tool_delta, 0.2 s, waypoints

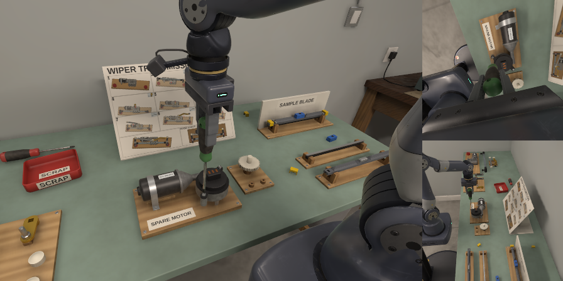R 1 252 394, 1 100 0, -42 0 91, 32. Base. Camera 1359, 2 56 83, 100 -4 0

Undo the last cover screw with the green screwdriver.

R500500500500500500491
